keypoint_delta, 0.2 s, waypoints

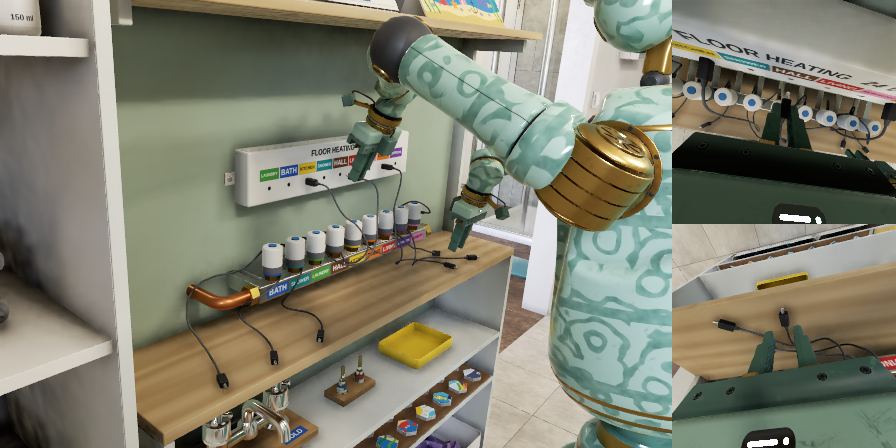R 322 448 1320, -19 97 15, -63 0 -78, 27. L 57 251 1173, -32 91 28, 66 0 76, 11. Base. Camera 515, 1 30 96, 100 -5 0

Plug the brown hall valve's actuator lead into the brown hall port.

R494512504506501496505501496 L491500508498501494505501501 B500500500
